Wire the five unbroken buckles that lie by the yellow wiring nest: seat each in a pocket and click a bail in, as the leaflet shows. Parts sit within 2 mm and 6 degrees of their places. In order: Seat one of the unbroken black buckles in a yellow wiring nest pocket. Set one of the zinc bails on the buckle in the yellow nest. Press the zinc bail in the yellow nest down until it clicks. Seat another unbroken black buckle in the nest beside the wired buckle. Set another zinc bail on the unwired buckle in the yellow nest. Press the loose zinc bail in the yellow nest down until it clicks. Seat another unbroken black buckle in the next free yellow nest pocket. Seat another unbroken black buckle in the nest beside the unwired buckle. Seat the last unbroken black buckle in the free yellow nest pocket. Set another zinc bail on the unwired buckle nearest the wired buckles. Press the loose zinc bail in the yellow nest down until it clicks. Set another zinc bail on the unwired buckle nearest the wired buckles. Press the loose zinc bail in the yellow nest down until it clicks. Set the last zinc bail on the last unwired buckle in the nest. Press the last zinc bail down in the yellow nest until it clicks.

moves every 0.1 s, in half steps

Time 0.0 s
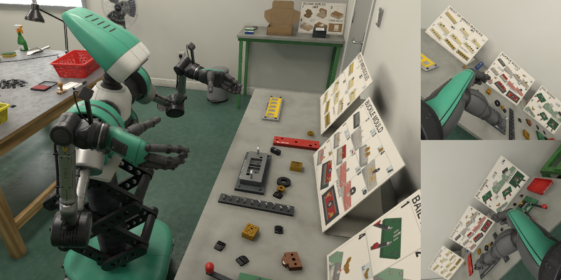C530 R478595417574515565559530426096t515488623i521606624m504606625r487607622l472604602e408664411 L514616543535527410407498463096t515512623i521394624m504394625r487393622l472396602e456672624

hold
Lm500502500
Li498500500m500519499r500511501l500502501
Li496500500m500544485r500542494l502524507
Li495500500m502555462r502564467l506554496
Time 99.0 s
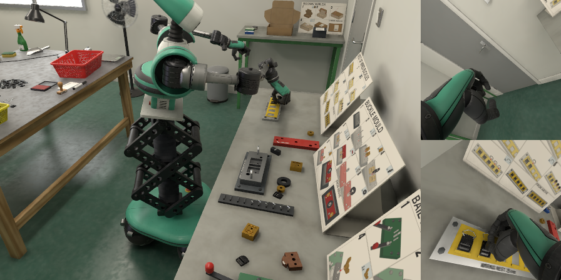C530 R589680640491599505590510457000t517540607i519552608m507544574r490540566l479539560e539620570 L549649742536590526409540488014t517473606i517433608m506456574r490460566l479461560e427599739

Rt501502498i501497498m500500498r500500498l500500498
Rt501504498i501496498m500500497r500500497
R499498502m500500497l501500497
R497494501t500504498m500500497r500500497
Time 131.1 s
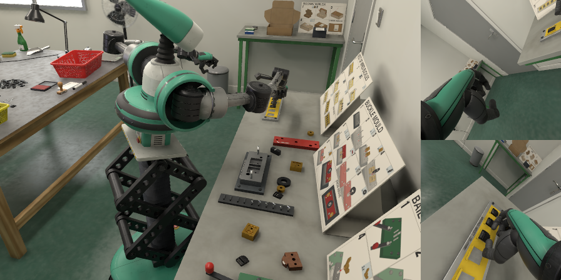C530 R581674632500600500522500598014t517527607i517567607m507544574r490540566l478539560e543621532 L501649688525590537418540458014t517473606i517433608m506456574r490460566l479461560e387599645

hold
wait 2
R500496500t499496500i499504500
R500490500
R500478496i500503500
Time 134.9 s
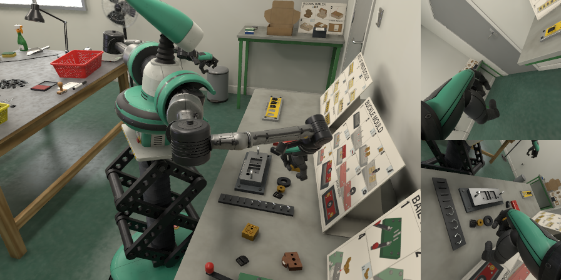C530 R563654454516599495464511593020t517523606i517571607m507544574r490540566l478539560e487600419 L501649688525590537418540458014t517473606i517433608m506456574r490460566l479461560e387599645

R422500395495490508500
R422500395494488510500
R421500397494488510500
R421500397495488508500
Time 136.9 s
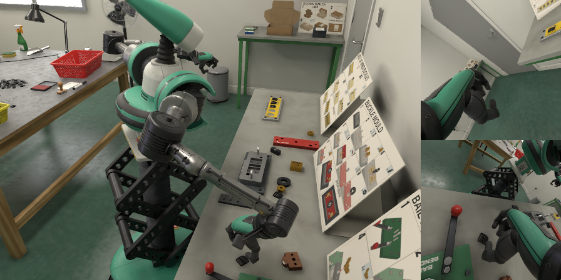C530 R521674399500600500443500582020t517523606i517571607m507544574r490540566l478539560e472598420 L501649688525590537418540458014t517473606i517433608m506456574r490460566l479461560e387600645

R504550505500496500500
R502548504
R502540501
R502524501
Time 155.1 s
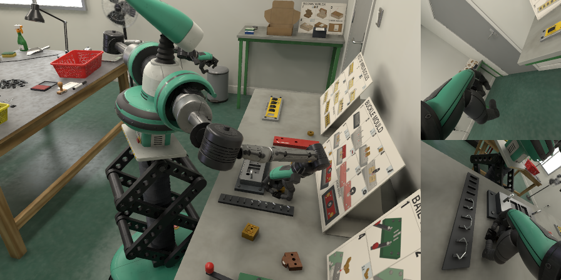C530 R556683465500600500422500562014t517526606i517566608m507544569r490540562l479540555e507606423 L501649688525590537418540458014t517473606i517433608m506456574r490460566l479461560e387599645

R500496500m500500497r500500497l500501498
R500488500t500502499i501495499m500500497r500501497l500500498
R502476504500500496500m500500497l500500498
R505458515499500487500
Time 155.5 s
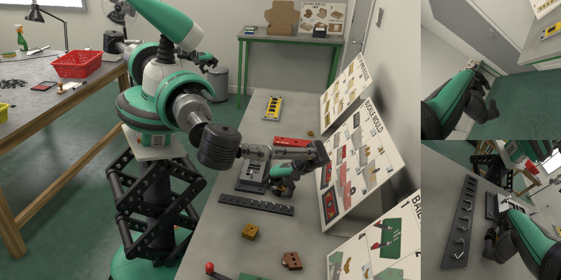C530 R556679465502600500422502562014t517526607i518566608m507544566r490541559l479540553e506606422 L501649688525590537418540458014t517473606i517433608m506456574r490460566l479461560e387599645

R507438526495498478500e472496492
R512418541494498468500t500503498m500501499r500501499l500501499e466498490
R517408551494498458500
R522414562497496453500
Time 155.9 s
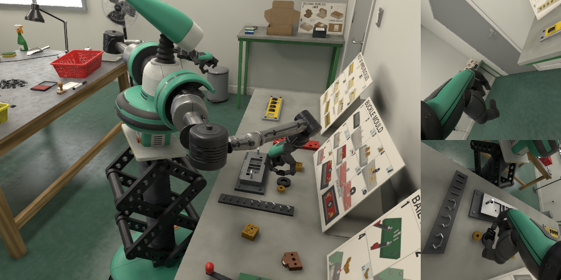C530 R560663474527596496424524560014t518526607i518566608m507545565r490542558l478541552e500605421 L501649688525590537418540458014t517473606i517433608m506456574r490460566l479461560e387599645

R526430574499494454500
R531454589505494458500
R533476600511492464500
R528492608515490476500
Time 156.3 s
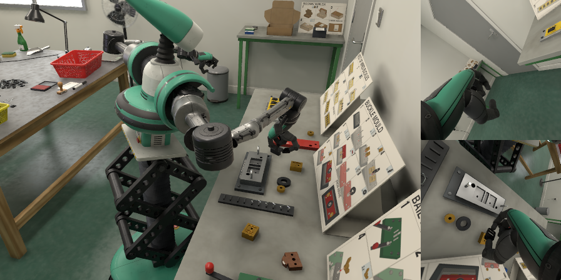C530 R567654493553585502430542558014t518526607i518566608m507545564r490542558l478541552e503605421 L501649688525590537418540458014t517473606i517433608m506456574r490460566l479461560e387599645

R519498615519488486500
R506500616518488495500
R495498611519488500500
R484496602517490504500
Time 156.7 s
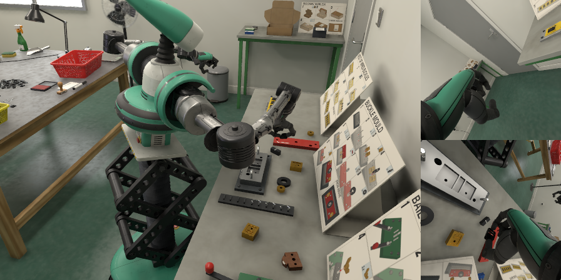C530 R568653517555582516427537557014t518526607i518566608m507545564r490542558l478541552e517608427 L501649688525590537418540458014t517473606i517433608m506456574r490460566l479461560e387599645

R477496592516490505500
R470494588516490505500
R468494584515490507500
R470494576513492506500
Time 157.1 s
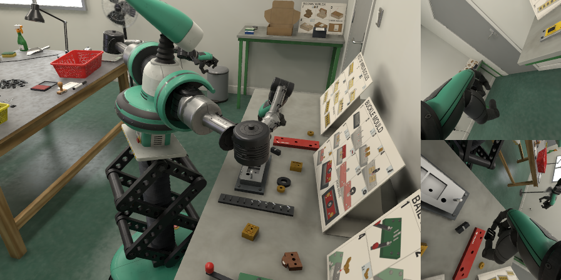C530 R562652535550582527422529555014t518526607i518566608m507545564r490542558l478541552e528611434 L501649688525590537418540458014t517473606i517433608m506456574r490460566l479461560e387599645

R474494566511492505500
R480494549508494503500
R488496530506496502500e516498515
R494498513
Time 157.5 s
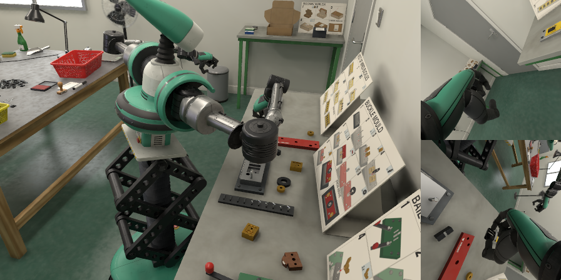C530 R559651544547582533420525554014t518526607i518566608m507545564r490542558l478541552e534612439 L501649688525590537418540458014t517473606i517433608m506456574r490460566l479461560e387599645

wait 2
R500500500
hold
B501507496
B502519488
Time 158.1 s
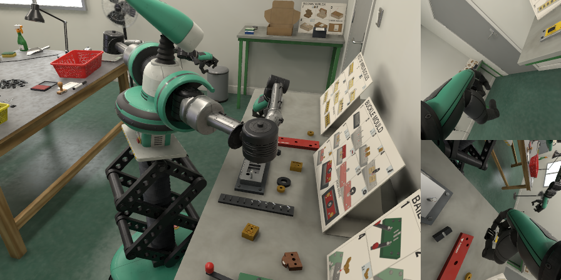C530 R559651544547582534420524554014t518526607i518566608m507545564r490542558l478541552e533612440 L501648688525590537418540459014t517473606i517433608m506456574r490460566l479461560e387600646

B504533479
B506543472
B508552467
Rt499502499r500501500 B509556464
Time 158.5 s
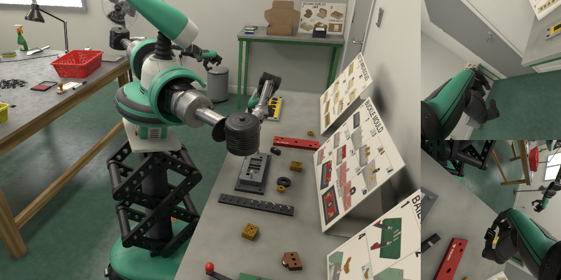C530 R554651553550582530424524560014t518526607i518566608m507545564r490542558l478541552e521612450 L507649700528590535415540465014t517473606i517433608m506456574r490460566l479461560e390600666

B509556464
B508552466
B507546471
B505536478
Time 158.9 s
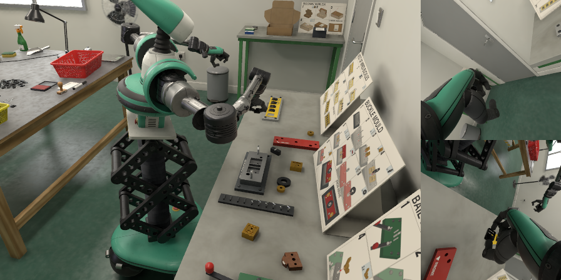C530 R550651564552582525430525567014t517526607i518566608m507545564r490542558l478541552e507612464 L518649715531590532412540473014t517473606i517433608m506456574r490460566l479461560e398600692

B503523486
hold
hold
hold
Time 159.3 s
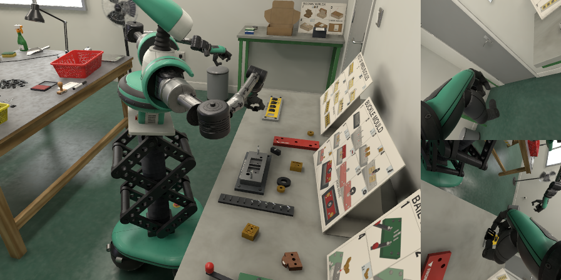C530 R549651567553582523432524569014t517526607i518566608m507545564r490542558l478541552e504612468 L520649719531590531411539475014t517473606i517433608m506456574r490460566l479461560e400600699

hold
hold
hold
hold
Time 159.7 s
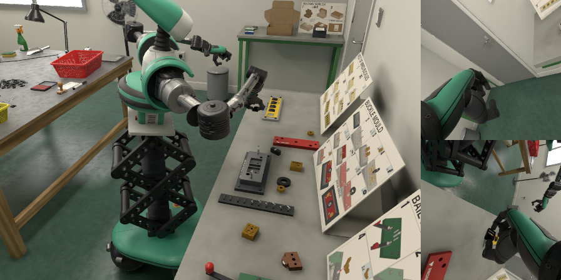C530 R549651567553582523432524569014t517526607i518566608m507545564r490542558l478541552e504612468 L520649719531590531412540475014t517473606i517433608m506456574r490460566l479461560e400600699

hold
R503506502498500503500
R506514509495498508500
R514530516491496518500
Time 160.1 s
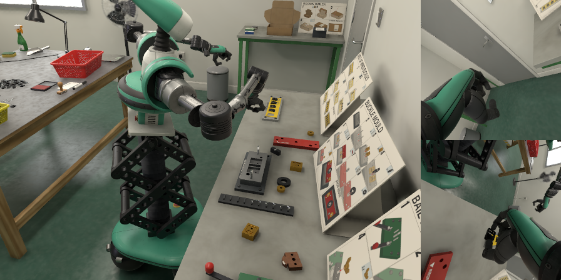C530 R549653567550583522431524568014t517526607i518566608m507545564r490542558l478541552e506612470 L520649719531590531412540475014t517473606i517433608m506456574r490460566l479461560e400600699

R520542520487496525500
R524554525482496531500
R528560527482494536500
R528562530481494537500
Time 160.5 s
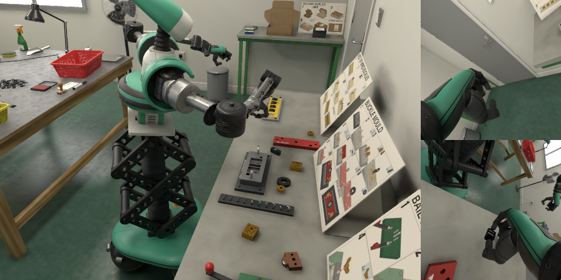C530 R553664572531594514424515563014t517526607i518566608m507545564r490542558l478541552e518617481 L520649719531590531412540475014t517473606i517433608m506456574r490460566l479461560e400600699

R528560530482494536500
R526558526484494532500
R522552521486494529500e539518575
R515536517489496521500e527510558
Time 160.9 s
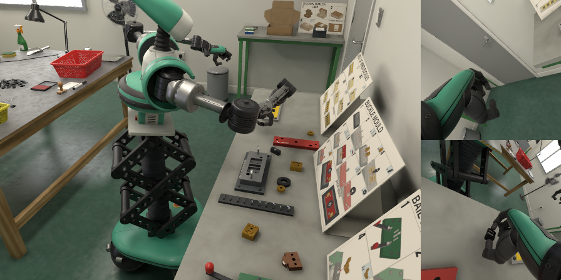C530 R558676576506600503419503559014t517526607i518566608m507545564r490542558l478541552e529622497 L520649719531590531411540475014t517473606i517433608m506456574r490460566l479461560e400600699

R510522511494498513500
R504510505497498505500
hold
hold
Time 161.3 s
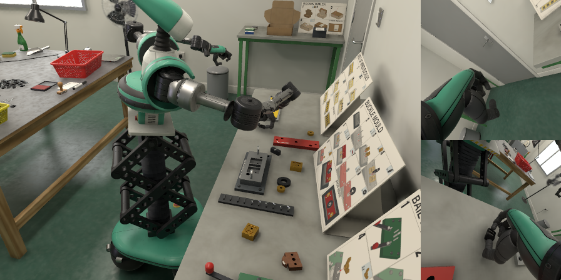C530 R559679578500600500418500557014t517526607i518566608m507545564r490542558l478541552e531623503 L520649719531590531412540475014t517473606i517433608m506456574r490460566l479461560e400600699

hold
hold
R500500500
R502500501
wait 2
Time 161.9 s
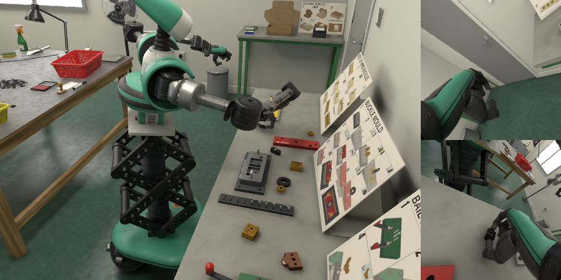C530 R559679578500600500418500557014t517526607i518566608m507545564r490542558l478541552e531623503 L520649719531590531412540475014t517473606i517433608m506456574r490460566l479461560e400600699

hold
R499504502
R499512502
R500518500
R498520499
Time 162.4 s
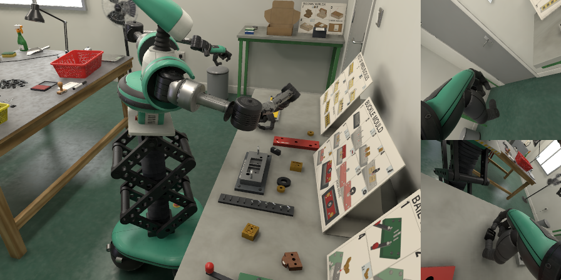C530 R559681578500600500418500557014t517526607i518566608m507545564r490542558l478541552e531624503 L520649719531590531412540475014t517473606i517433608m506456574r490460566l479461560e400600699

R498516499
R500510500
hold
hold
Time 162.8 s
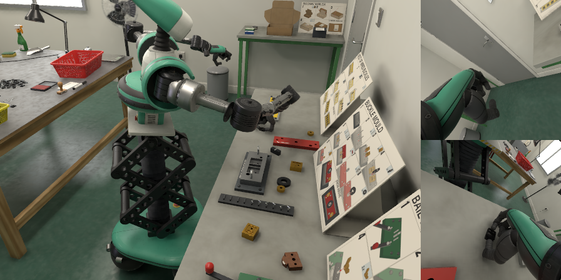C530 R559683578500600500418500557014t517526606i518566608m507545564r490542558l478541552e531625503 L520649719531590531412540475014t517473606i517433608m506456574r490460566l479461560e400599699

hold
Rt500501500i500498499
Rt500500501i500500501
Rt500499500i500501500
Rt500498500i500502500
Rt500497501i500503500
Rt499496501i499504501
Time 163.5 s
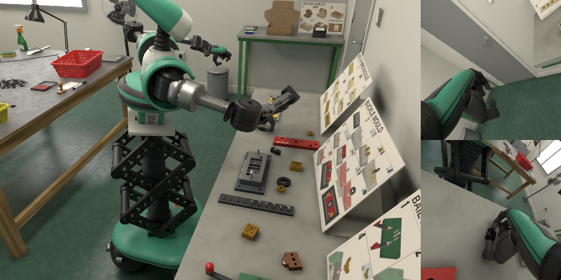C530 R559683578500600500418500557016t517525606i518567607m507545564r490542558l478541552e531625503 L520649719531590531412540475014t517473606i517433608m506456574r490460566l479461560e400600699

Rt499492502i499509501m500499504r500499502l500499501
Rt499492501i498509501m500500506r500498504l500500503
Rt499493499i498509500m500499507r500497504l500498505
Rt500495499m499500505r500498504l500499503
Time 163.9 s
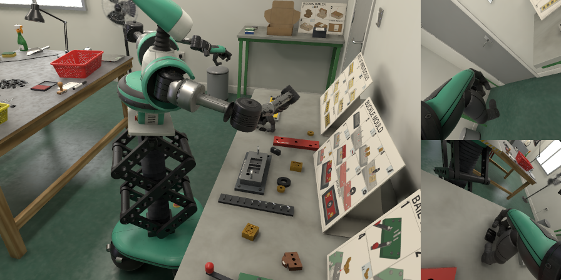C530 R559683578500600500418500557027t516518607i516575607m507544570r490540561l478541555e531625503 L520649719531590531412540475014t517473606i517433608m506456574r490460566l479461560e400600699

Rm499499504r500499503
R500500500t500501499i500500501r500501504l501499503
R501496498t501504499i501496499m500500499r500501501l501500502
R501490498t501505499i501495499m501500497r500501498l501500499
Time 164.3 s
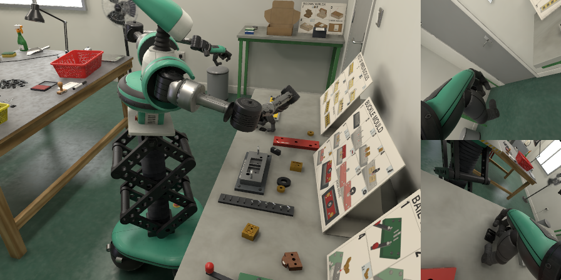C530 R559683578500600500418500557027t516518606i516577607m506543574r490540565l479539558e531625503 L520649719531590531412540475014t517473606i517433608m506456574r490460566l479461560e400600699

R500478500500502500500
R500466500500504500500t500503500i500497500m500500497r500500497
R500462500500514500500t500498501i500501501m500500503r500500502l500500502
R499468497500530500500t500498501e491482470
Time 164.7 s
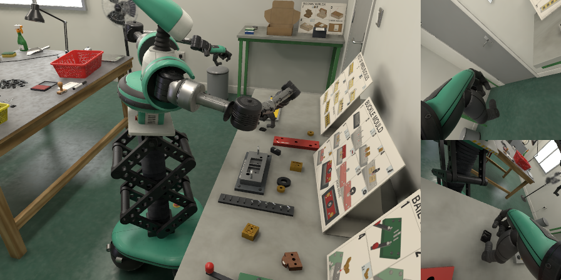C530 R559677578500600500421500561021t516522606i517572607m506543571r491540562l479539556e531623502 L520649719531590531412540475014t517473606i517433608m506456574r490460566l479461560e400600699

R499478497502548501500l500500503e482484455
R499486497502562501500r499500502
R499492497500570500500
R499494497500572500500r500500501
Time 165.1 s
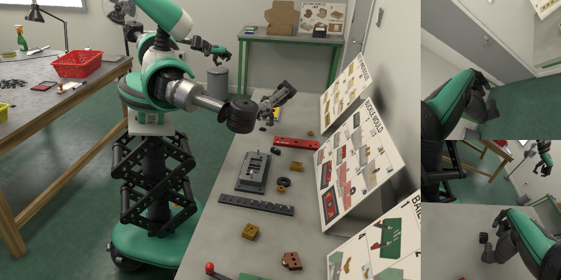C530 R559674578500600500451500587024t517520607i517574607m507543574r490540566l479539559e526620492 L520649719531590531412540475014t517473606i517433608m506456574r490460566l479461560e400599699

R501494498502572501500
R501494498502572501500
R499492497502572501500e471480460
R499492497500572500500
